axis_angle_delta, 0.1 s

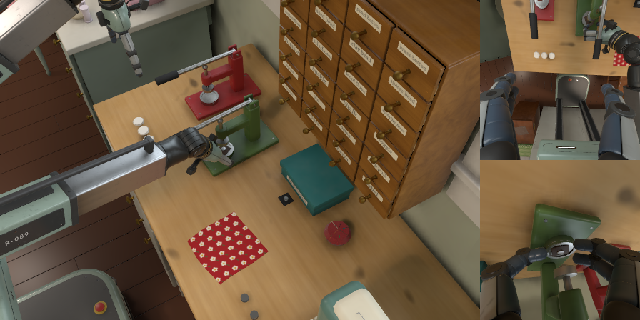R 733 63 46, 39 35 -85, -45 88 15, 35, tips 0 -26 129, 12 26 130, -12 25 130. L 587 207 395, 0 0 -100, 0 -100 0, 126, tips 0 75 145, 12 -74 147, -12 -74 147. Camera 424 -775 1204, 25 54 -80, 88 -47 -5

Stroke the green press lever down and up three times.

right position: -1.8 -2.3 1.2; rotation: 0.24 0.48 -0.84 8.3; gripper: 3.5; thumb: 0.0 0.0 0.0; index: 0.0 0.0 0.0; middle: 0.0 -0.1 0.0
left position: 0.0 0.0 0.0
